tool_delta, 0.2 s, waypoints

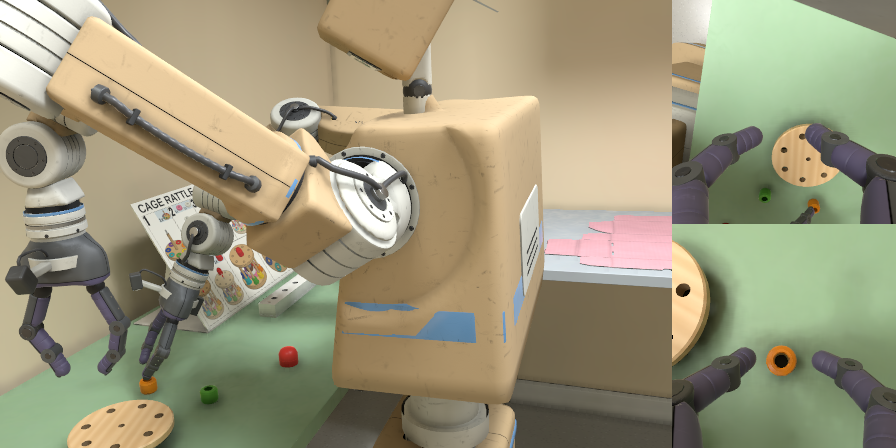R -344 444 921, -49 85 -20, -37 0 93, 42, tips 0 -29 146, 0 29 147. L -304 294 621, 0 100 0, -100 0 5, 32, tips 0 25 146, 0 -24 146. Base. Camera 495, -2 24 97, 100 7 0

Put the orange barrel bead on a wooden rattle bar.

R501500501500501500501t500500500i500500500 L500500500500500500501i500500500 B500500500
